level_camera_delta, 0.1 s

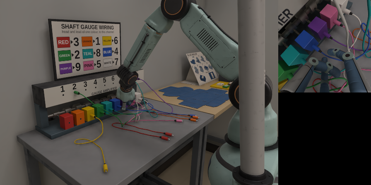R -74 371 1080, -9 77 63, 81 43 -40, 26, tips 0 29 102, 15 9 146, -15 8 147. Base. Camera 1295, 0 27 96, 100 -1 0

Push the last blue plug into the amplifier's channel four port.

R530474483497517503499t500500500i500500500m500500500
